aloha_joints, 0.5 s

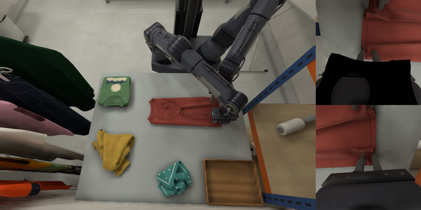R joints -31 70 13 47 -28 78 -134, 542 138 16, 0 1 -100, -1 100 1, 23. L joints -26 22 -10 119 -32 37 40, 416 139 18, 21 1 -98, 1 -100 0, 23. Torso joints 385. Base. Camera 830 -150 817, -42 -3 -91, -3 100 -2
[-0.451, 0.384, -0.180, 2.077, -0.562, 0.652, 0.706, 0.21, -0.548, 1.218, 0.227, 0.818, -0.496, 1.366, -2.338, 0.21, 0.385, 0.000, 0.000, 0.000]

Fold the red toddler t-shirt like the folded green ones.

[-0.461, 0.399, -0.178, 2.072, -0.561, 0.650, 0.720, 0.10, -0.536, 1.202, 0.224, 0.856, -0.501, 1.343, -2.336, 0.10, 0.385, 0.000, 0.000, 0.000]
